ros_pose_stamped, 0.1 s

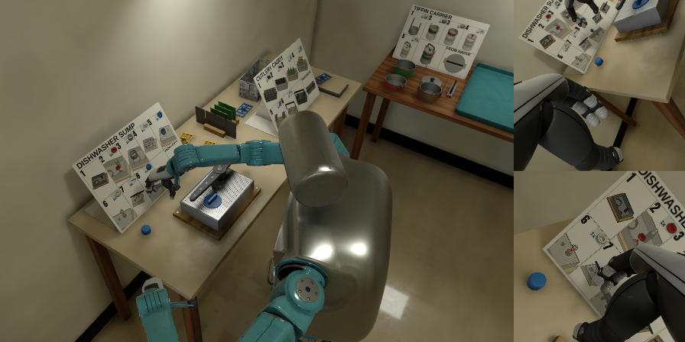R 589 -150 147, -1 0 -100, 100 -9 -1, 55, tips 15 12 124, 24 82 126, 7 82 125. L 418 239 168, 0 1 -100, -64 77 1, 42, tips 15 -19 125, 24 -76 125, 6 -75 125. Base. Camera 62 694 1241, 16 -68 -71, -96 -26 4
right_pose: {position: {x: 0.5887, y: -0.1505, z: 0.1467}, orientation: {x: -0.737, y: -0.676, z: 0.004, w: 0.004}}
right_gripper: {position: 0.0546}
right_thumb: {thumb_x: 0.0152, thumb_y: 0.0125, thumb_z: 0.1244}
right_index: {index_x: 0.0239, index_y: 0.0818, index_z: 0.1256}
right_middle: {middle_x: 0.0067, middle_y: 0.0822, middle_z: 0.1252}
left_pose: {position: {x: 0.4182, y: 0.2395, z: 0.1681}, orientation: {x: 0.339, y: -0.941, z: -0.003, w: 0.000}}
left_gripper: {position: 0.0418}
left_thumb: {thumb_x: 0.0150, thumb_y: -0.0186, thumb_z: 0.1248}
left_index: {index_x: 0.0237, index_y: -0.0756, index_z: 0.1253}
left_middle: {middle_x: 0.0062, middle_y: -0.0754, middle_z: 0.1254}
base: {forward: 0.0000, left: 0.0000, turn_left: 0.000}

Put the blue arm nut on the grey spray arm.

right_pose: {position: {x: 0.6202, y: -0.1083, z: 0.1267}, orientation: {x: -0.722, y: -0.692, z: 0.001, w: 0.002}}
right_gripper: {position: 0.0555}
right_thumb: {thumb_x: 0.0154, thumb_y: 0.0121, thumb_z: 0.1244}
right_index: {index_x: 0.0239, index_y: 0.0820, index_z: 0.1256}
right_middle: {middle_x: 0.0066, middle_y: 0.0824, middle_z: 0.1253}
left_pose: {position: {x: 0.4182, y: 0.2395, z: 0.1680}, orientation: {x: 0.339, y: -0.941, z: -0.002, w: 0.001}}
left_gripper: {position: 0.0421}
left_thumb: {thumb_x: 0.0149, thumb_y: -0.0188, thumb_z: 0.1248}
left_index: {index_x: 0.0238, index_y: -0.0764, index_z: 0.1253}
left_middle: {middle_x: 0.0061, middle_y: -0.0754, middle_z: 0.1253}
base: {forward: 0.0001, left: -0.0002, turn_left: 0.000}
